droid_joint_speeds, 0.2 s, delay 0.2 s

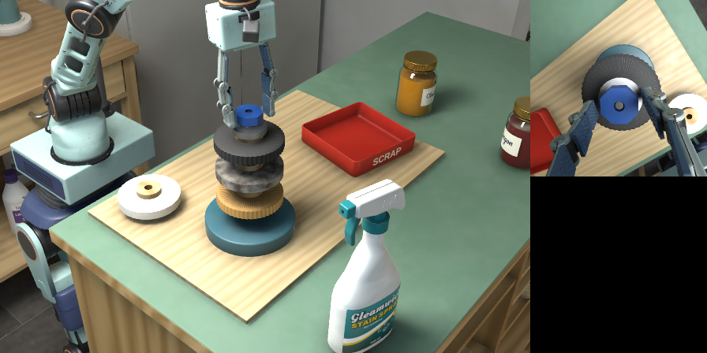R joints 19 34 45 38 -27 109 -148, 575 -9 268, 9 0 -100, -37 -93 -3, 61. Torso joints 449. Base. Camera 1220 -732 842, -52 62 -59, 76 65 0

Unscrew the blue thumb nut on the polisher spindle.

[-0.10, -0.06, -0.34, 0.01, 0.23, -0.04, 1.96, 0.56, 0.000, 0.000, 0.000, 0.00]
